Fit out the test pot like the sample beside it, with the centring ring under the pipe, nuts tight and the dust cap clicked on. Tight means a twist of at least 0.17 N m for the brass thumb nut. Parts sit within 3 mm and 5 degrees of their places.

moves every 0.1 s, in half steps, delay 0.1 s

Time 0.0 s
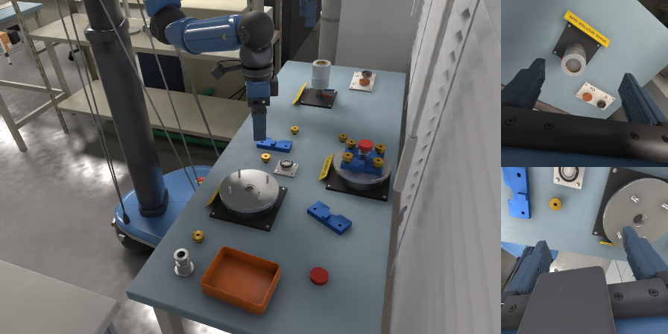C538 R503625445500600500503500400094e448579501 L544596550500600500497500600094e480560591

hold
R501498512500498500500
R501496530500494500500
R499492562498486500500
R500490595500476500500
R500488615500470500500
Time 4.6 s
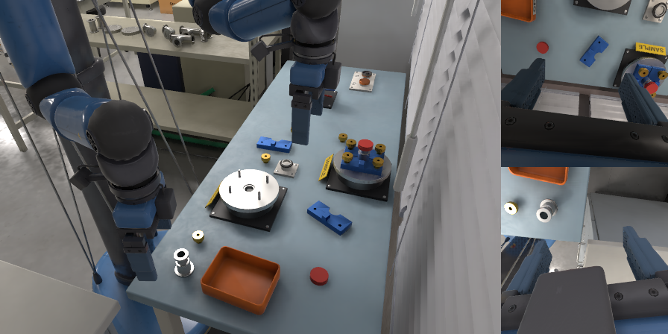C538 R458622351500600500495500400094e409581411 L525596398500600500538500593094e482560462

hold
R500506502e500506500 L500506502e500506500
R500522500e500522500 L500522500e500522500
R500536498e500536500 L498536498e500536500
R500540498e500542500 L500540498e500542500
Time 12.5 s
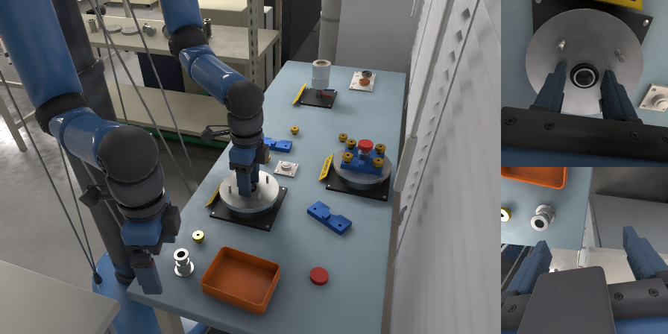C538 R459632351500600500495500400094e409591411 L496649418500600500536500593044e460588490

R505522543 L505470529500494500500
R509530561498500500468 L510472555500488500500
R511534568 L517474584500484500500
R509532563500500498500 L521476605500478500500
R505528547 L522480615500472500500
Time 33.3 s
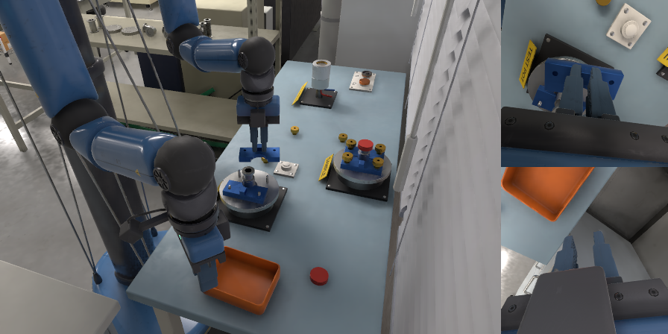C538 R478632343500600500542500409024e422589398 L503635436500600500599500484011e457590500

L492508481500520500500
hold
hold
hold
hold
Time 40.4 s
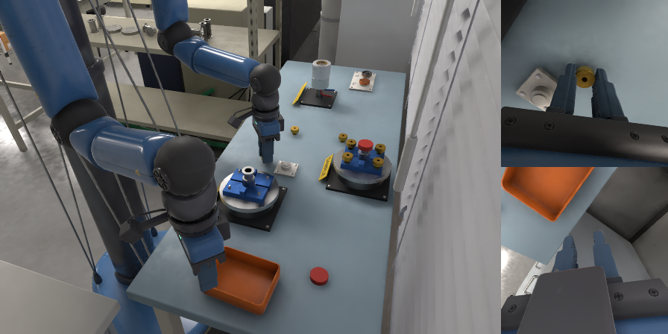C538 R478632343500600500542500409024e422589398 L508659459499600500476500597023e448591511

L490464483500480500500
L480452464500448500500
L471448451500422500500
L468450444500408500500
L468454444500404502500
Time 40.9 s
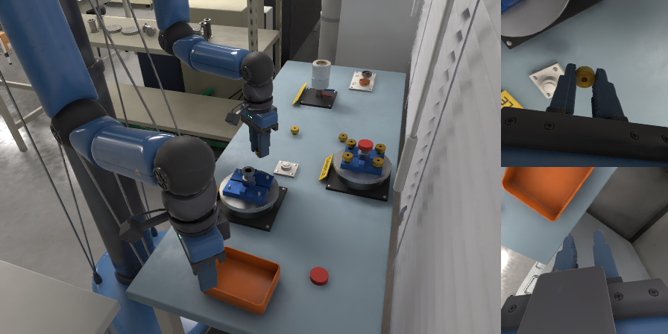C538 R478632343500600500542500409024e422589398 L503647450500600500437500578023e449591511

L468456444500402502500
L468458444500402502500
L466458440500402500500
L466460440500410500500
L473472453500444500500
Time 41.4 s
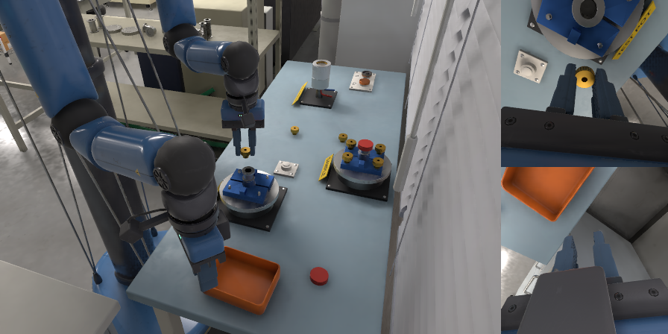C538 R478632343500600500542500409024e422589398 L493636434500600500400500497023e454591503

R498500500 L483484470500476502500
L492494485
hold
hold
hold
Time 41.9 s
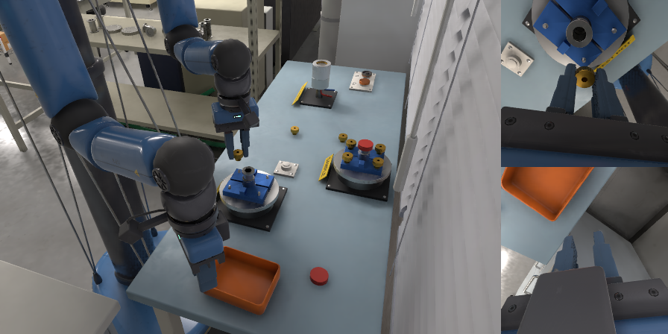C538 R478632343500600500542500409024e422590398 L490633428500600500402500479023e456590498

L500514502
L500530502
L500538502
L500534500
L500524500
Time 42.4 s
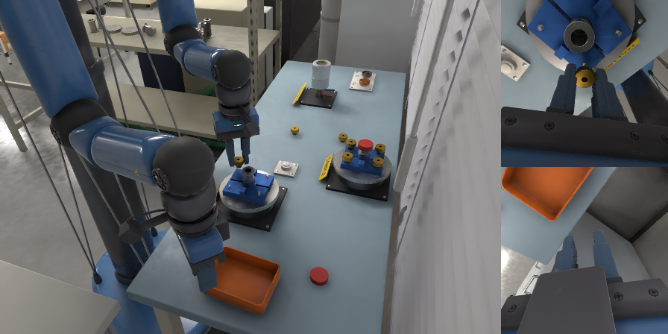C538 R478632343500600500542500409024e422590398 L490639429499600501402500479023e455590499

L500514500
L500508500
L500502500498508498500
L500502500498548500500
L500502500500594500500
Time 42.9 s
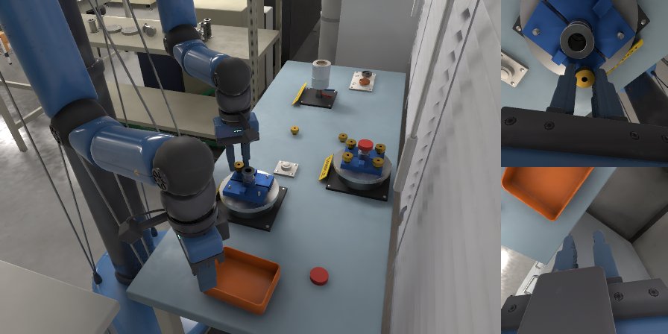C538 R478632343500600500542500409024e422589398 L490642429500600500401500486023e455590500

L500502500500614500500
L500502500500618500500
L500502500500618498500
L500502502500618498500
L500502502500620500500
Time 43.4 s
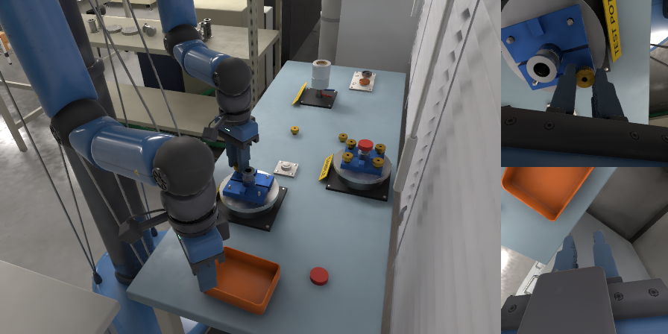C538 R478632343500600500542500409024e422590398 L490642428500600500440500580023e455590500

L500502502500618500500
L500502502500618500500
L500502502500618500500
L500502502500618498500
L500502502500618498500
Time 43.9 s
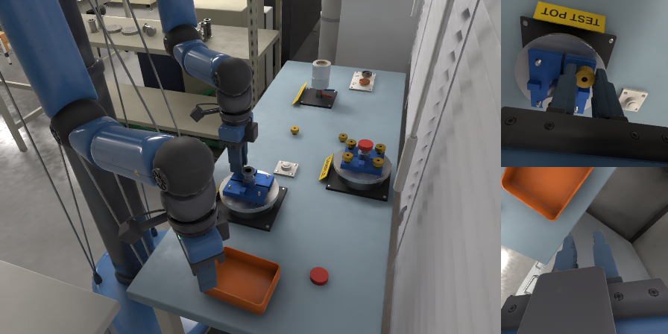C538 R478632343500600500542500409024e422590398 L490642428500600500545500589023e455590500

L500502502500620500500
L500502502500618500500
L500500502500618500500
L500500502500620498500
L500500502500618498500
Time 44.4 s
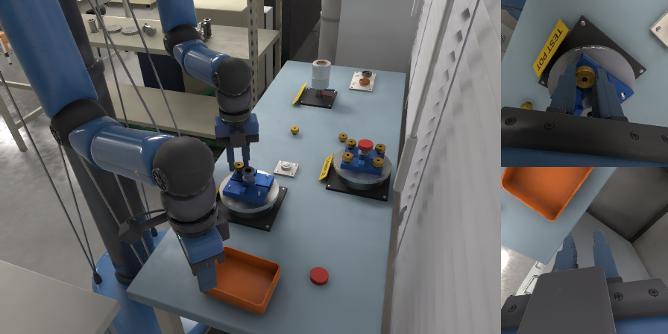C538 R478632343500600500542500409024e422590398 L490642428500600499600500498023e455590500

L500500502500616498500
L500500502500616498500
L502500502500618498500
L502500502500618498500
L502500502500616498500
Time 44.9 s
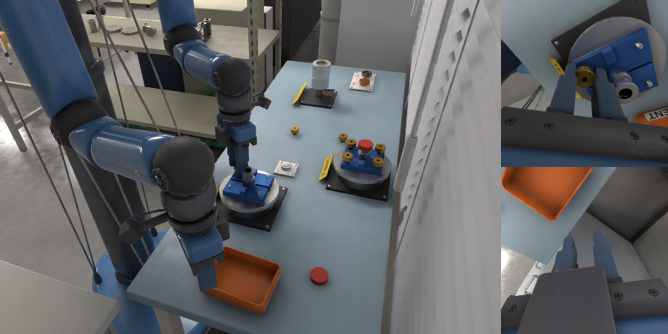C538 R478632343500600500542500409024e422590398 L490642428499600500542500409023e455590500

L502500502500616498500
L502500502500616498500
L502500502500618498500
L502500502500610498500
L500500500500568500500
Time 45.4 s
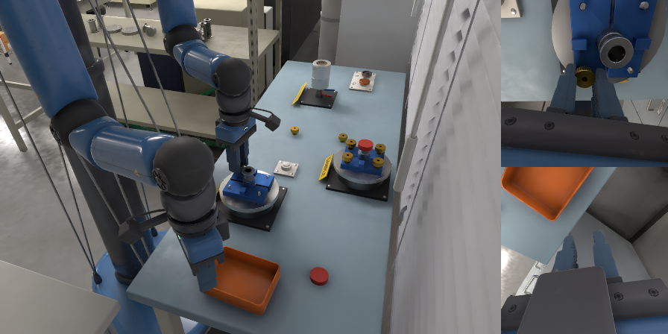C538 R478632343500600500542500409024e422590398 L490642428500600500438500422023e455590500

L500500500500524500500
hold
hold
L502500502500500500510
L502500502500500500508
hold
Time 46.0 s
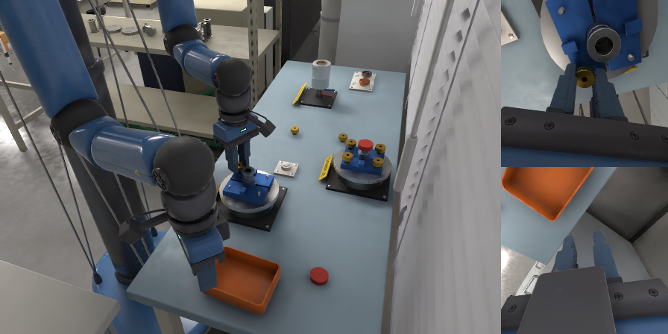C538 R478632343500600500542500409024e422590398 L490642429500600500423500436023e455590500

hold
L500500500
hold
L498500500500492500500
L500498500500450500500
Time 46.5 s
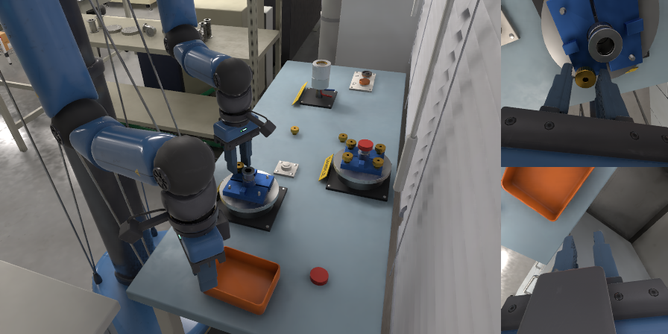C538 R478632343500600500542500409024e422590398 L490642429500600500424500436031e455590500

L500498500500406500500
L500500500500386500500
L500500500500382500500
L500500500500382500500
L500498500500382500500
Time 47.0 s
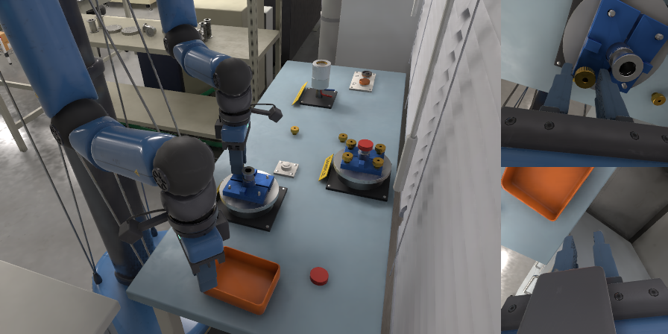C538 R478632343500600500542500409024e422590398 L490642429500600500495500400031e455590500

L500498500500382500500
L500500500500382500500
L500500500500384500500
L500500500500382500500
L500498500500382500500
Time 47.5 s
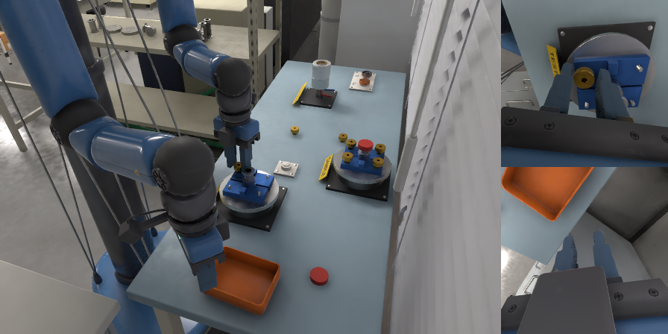C538 R478632343500600500542500409024e422590398 L490642429500600500588500452031e455590500

L500498500500382502500
L500500500500382502500
L498500500500382500500
L498500500500382500500
L500500502500384500500
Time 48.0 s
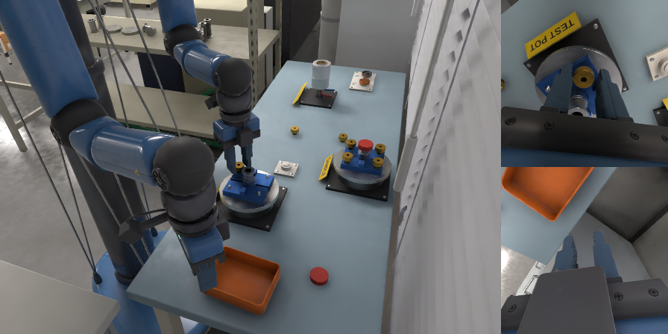C538 R478632343500600500542500409024e422590398 L490642429500600500581500559031e455590500

L500500502500382500500
L500498500500382500500
L500498500500382500500
L500498500500382500500
L500500500500382500500
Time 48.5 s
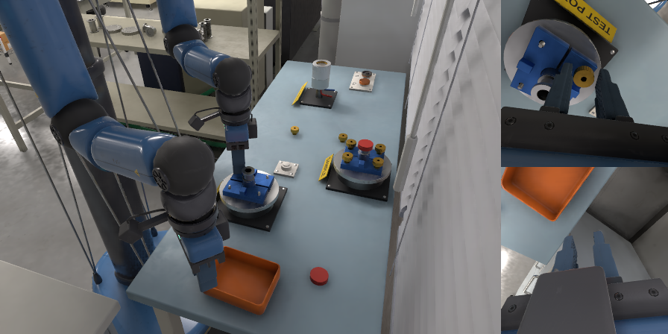C538 R478632343500600500542500409024e422590398 L490642429500600500483500598031e455590500

L500500500498392500469
L500500500498432500500
L500500500500476500500
hold
L500500500500508500500
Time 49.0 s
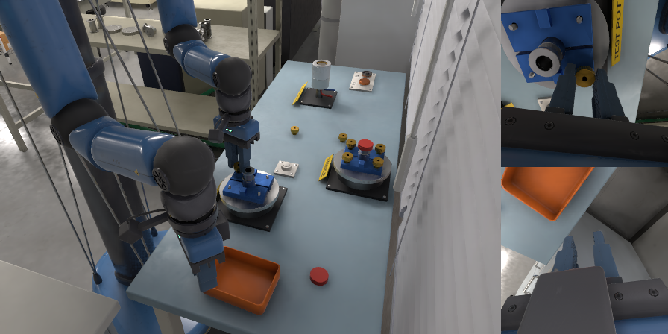C538 R478632343500600500542500409024e422590398 L490642429500600500420500560024e455590500

L500500500500550500500
L500500500500594500500
L500500500500614500500
L500500500500618500500
L498500502500618500500
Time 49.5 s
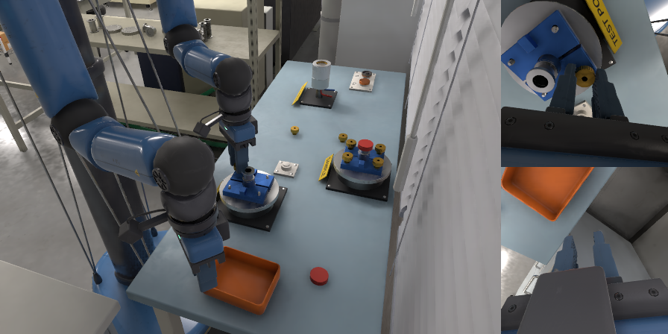C538 R478632343500600500542500409024e422590398 L490642429500600500467500594024e455590500

L498500502500618500500
L498500502500618498500
L500500502500618498500
L500500502500618500500
L500500502500618500500
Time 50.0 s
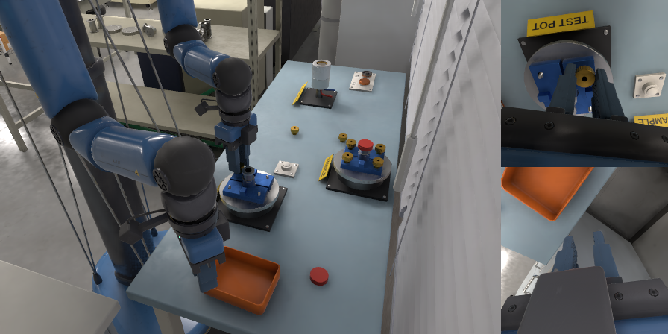C538 R478632343500600500542500409024e422590398 L490642428500600499571500570024e455590500

L500500502500618498500
L500500502500618498500
L500500502500618498500
L500500502500618498500
L502500502500618498500
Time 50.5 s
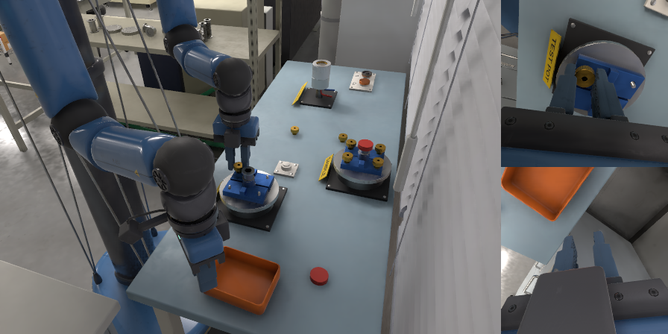C538 R478632343500600500542500409024e422590398 L490642428500600499594500467024e455590500

L502500502500618498500
L502500502500618498500
L502500502500618498500
L502500502498618498500
L502500502498618498500
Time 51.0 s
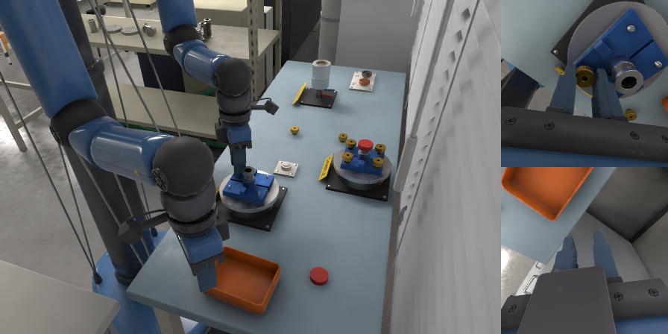C538 R478632343500600500542500409024e422590398 L490642428499600500511500401024e455590500

L502500502500618498500
L502500500500612500510
L502500500500568500507
L502500500500524498500
hold
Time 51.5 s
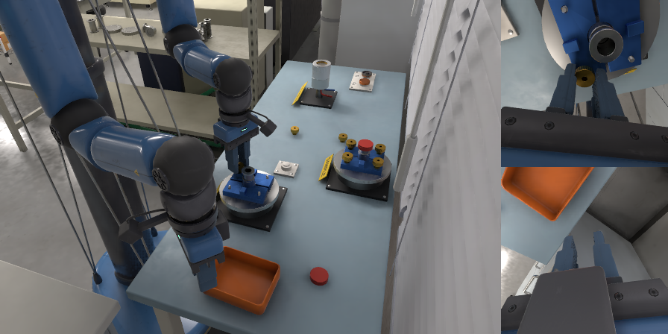C538 R478632343500600500542500409024e422590398 L490642429500600500425500434024e455590500

L500500500498492500500
L500498500498448500500
L500498500500404500500
L498500500500386502500
L498500500500384502500
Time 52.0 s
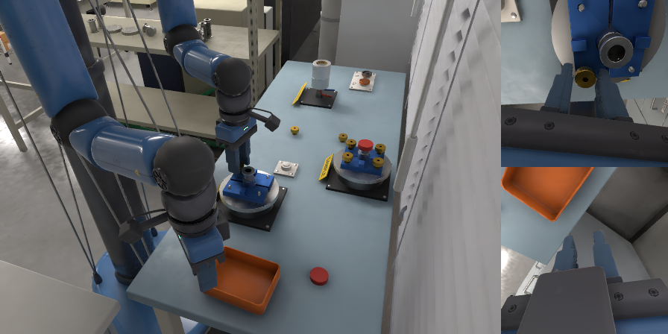C538 R478632343500600500542500409024e422590398 L490642429500600500453500412031e455590500

L500500500500382500500
L500500500500382500500
L500500500500382500500
L500498500500382500500
L500498500500382500500
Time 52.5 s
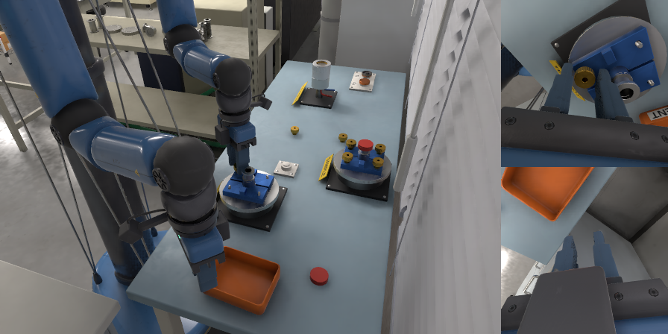C538 R478632343500600500542500409024e422590398 L490642429500600500558500419031e455590500

L500500500500382502500
L500500500500382502500
L500500500500382500500
L500500500500382500500
L500500502500384500500
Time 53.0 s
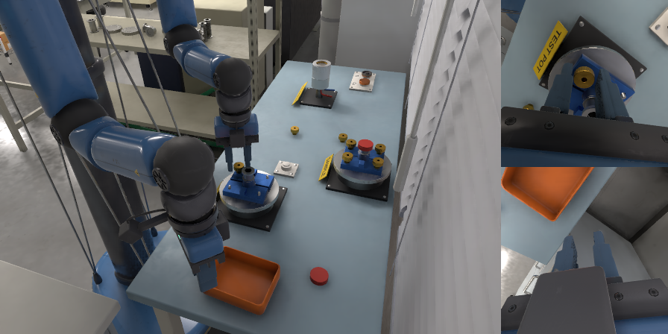C538 R478632343500600500542500409024e422590398 L490642429500600500598500518031e455590500

L500498502500382502500
L500498500500382502500
L500500500500382500500
L500500500500382500500
L500500500500382500500
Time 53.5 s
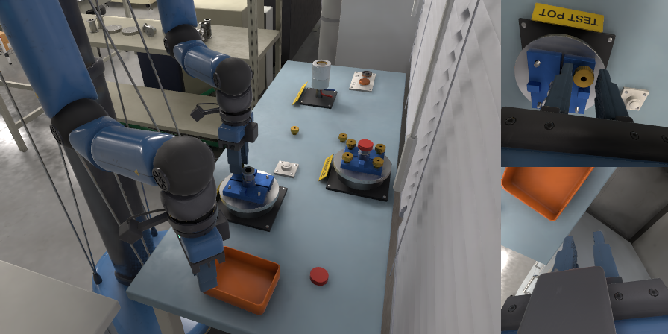C538 R478632343500600500542500409024e422590398 L490642429500600500527500596031e455590500

L500500500500382500500
L498500500500382500500
L498498500500390500500
L500498500500432500500
L500500500500476500500
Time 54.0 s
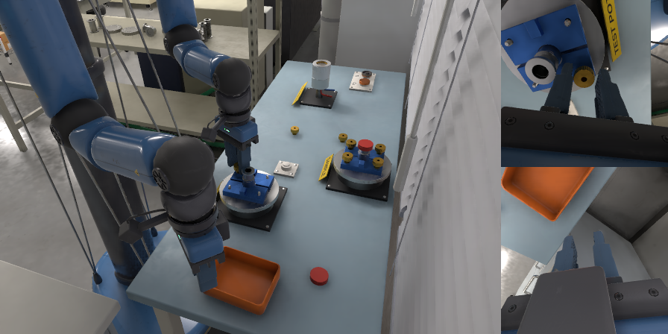C538 R478632343500600500542500409024e422590398 L490642429500600500427500568031e455590500

hold
hold
L500500500500502500469
hold
hold
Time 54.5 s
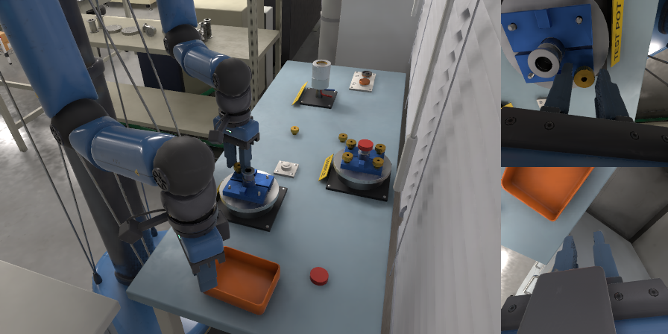C538 R478632343500600500542500409024e422590398 L490642429500600500420500560031e455590500

hold
hold
hold
L500498500500508500500
L500498500500550500500
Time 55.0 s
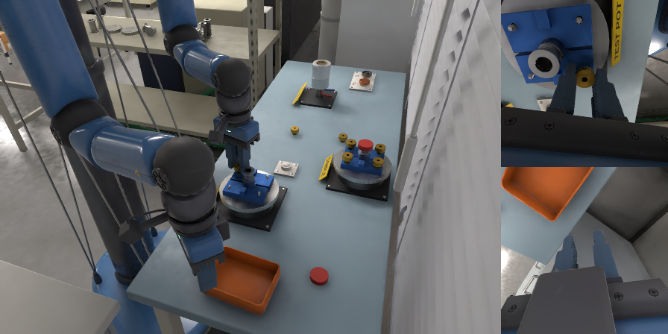C538 R478632343500600500542500409024e422590398 L490642429500600500420500560023e455590500

L500498500500594500500
L500498502500612500500
L500498502500618500500
L500498502500618500500
L500498502500618500500
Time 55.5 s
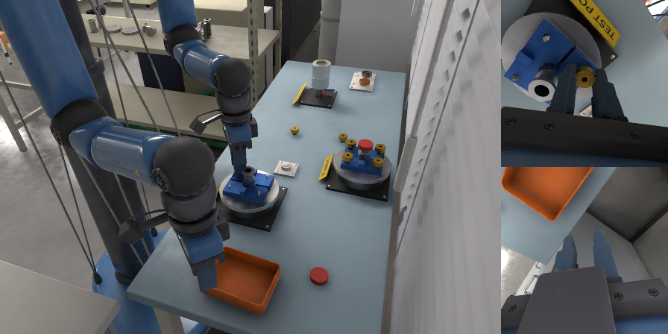C538 R478632343500600500542500409024e422590398 L490642428500600500489500599023e455590500

L500498502500618500500
L500498502500618500500
L500498502500618500500
L500498502500618500500
L500498502500618500500
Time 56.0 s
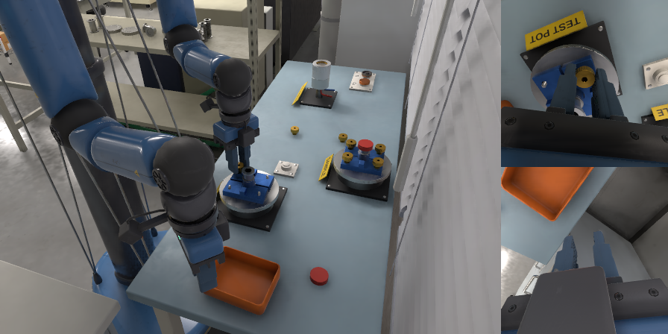C538 R478632343500600500542500409024e422590398 L490642428500600500585500553023e455590500

L500498502500616500500
L500498502500618500500
L500498502500618500500
L500498502500618500500
L500498502500618500500
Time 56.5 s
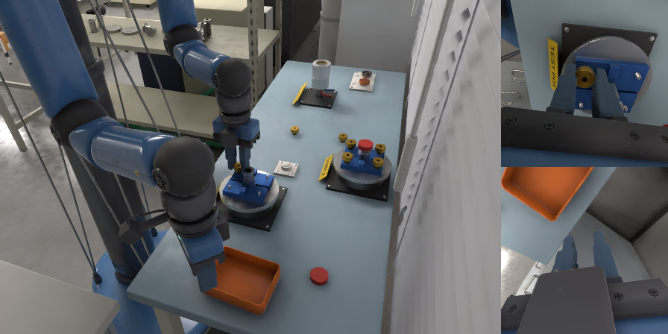C538 R478632343500600500542500409024e422590398 L490643428500600500585500447023e455590500

L500498502498618500500
L502498502498618500500
L502498502500618498500
L502498502500618498500
L502498502498618498500
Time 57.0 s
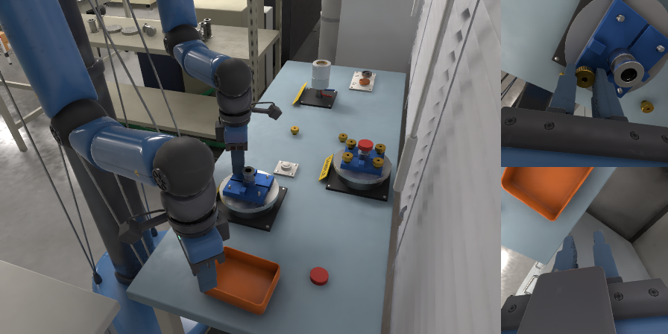C538 R478632343500600500542500409024e422590398 L490643428500600500488500401023e455590500

L500498502500610500510
L500498502500568500508
L500498500500524500500
hold
L500498502500492500500
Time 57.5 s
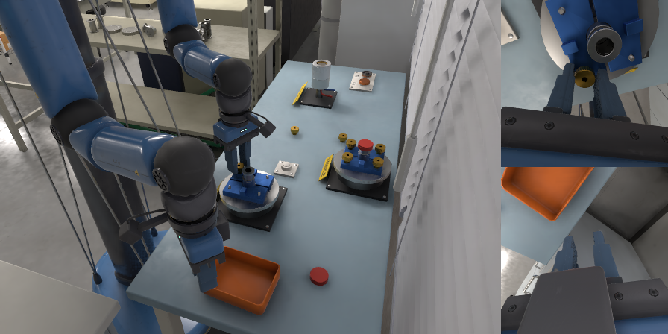C538 R478632343500600500542500409024e422590398 L490642429500600500423500436032e455590500

L500498502500450500500
L500500500500404500500
L500500498500386500500
L500500500500384500500
L500500500500382500500
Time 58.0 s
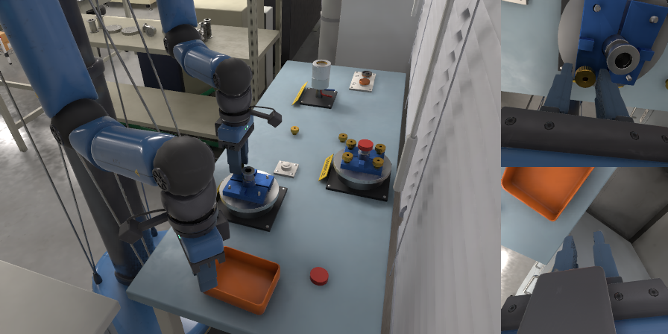C538 R478632343500600500542500409024e422590398 L490642429500600500473500404031e455590500

L500500500500382500500
L500498500500382500500
L500498500500382500500
L500500500500382500500
L500500500500382500500
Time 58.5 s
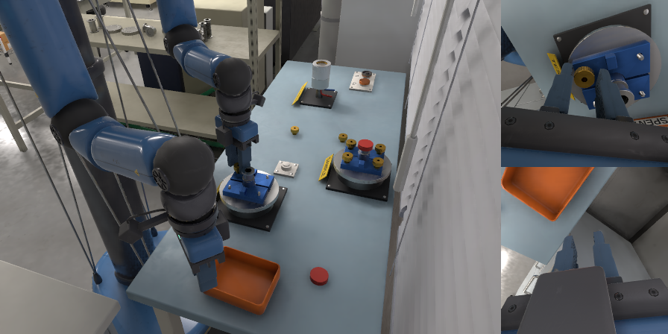C538 R478632343500600500542500409024e422590398 L490642429500600500575500434031e455590500

L500500500500382502500
L500498500500382502500
L500498502500382500500
L498500500500382500500
L498500500500382500500
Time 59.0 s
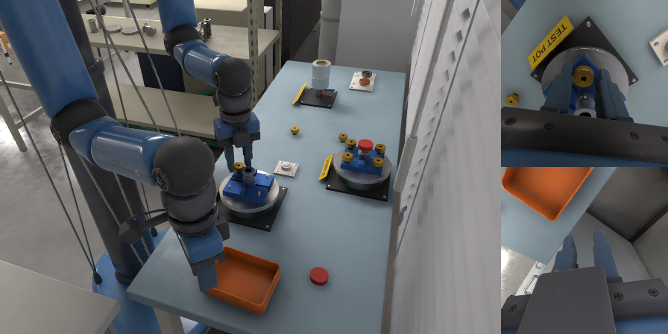C538 R478632343500600500542500409024e422590398 L490642429500600500592500539031e455590500

L500500500500382500500
L500500500500382500500
L500500500500382500500
L500498500500384500500
L500498500500382500500
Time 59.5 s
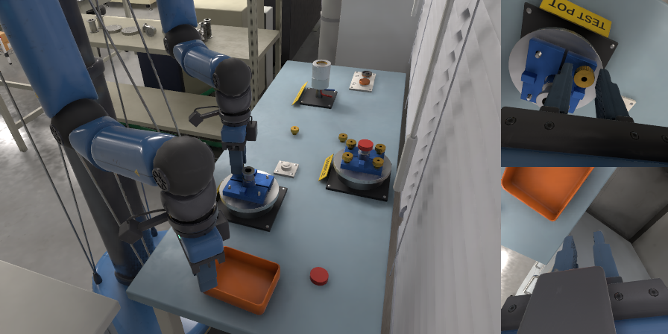C538 R478632343500600500542500409024e422590398 L490642429500600500505500600031e455590500

L500500500498382500500
L500500502498390500469
L500500502500432502500
hold
L500500500500496500500
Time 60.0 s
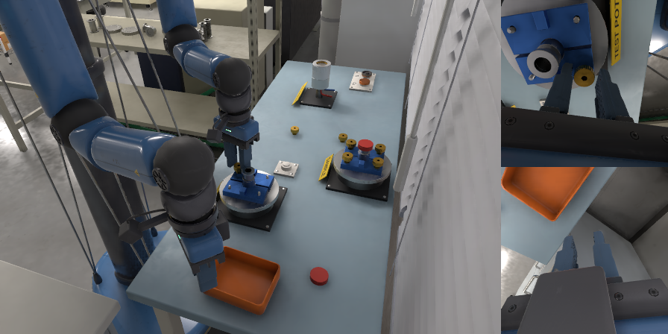C538 R478632343500600500542500409024e422590398 L490642429500600500421500561031e455590500

hold
hold
L498500500500510500500
L498500500500550500500
L498500500500594498500
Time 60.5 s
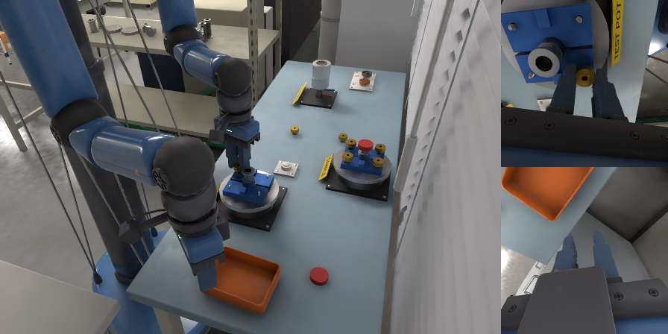C538 R478632343500600500542500409024e422590398 L490642429500600500421500562024e455590500

L498500500500616498500
L498500500500620500500
L498500500500618500500
L498500502500618500500
L498500502500618500500
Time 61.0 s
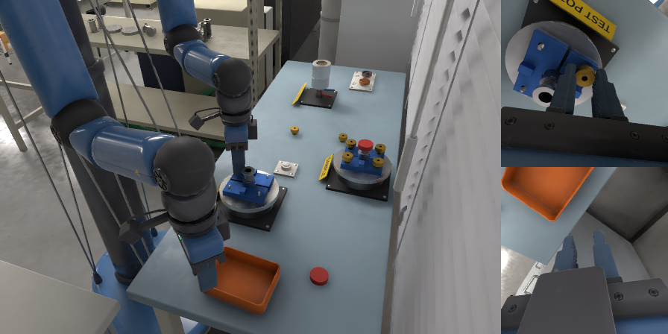C538 R478632343500600500542500409024e422590398 L490642428500600500511500599024e455590500

L498500502500618500500
L498500502500618500500
L498500504500620500500
L500500504500618500500
L500500504500618500500
